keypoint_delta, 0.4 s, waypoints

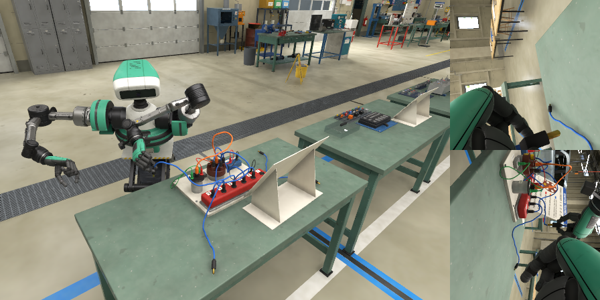R -640 738 1008, 45 64 -63, 86 -12 49, 15, tips 15 26 124, 15 69 125, 6 43 74, -10 40 66, -21 39 59. L -285 676 1038, 75 65 -12, 16 0 99, 4, tips 16 -32 124, 17 -58 125, 7 -45 63, -10 -43 56, -22 -42 51. Base. Camera 917, 2 48 88, 100 -4 0

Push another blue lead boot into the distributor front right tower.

R500500500496500498504499502t500500500i500500500m500501500r500500500l501500500 L500500500499500496501500505t502486496i501514495m500500500r500500500l500500500 B477516499
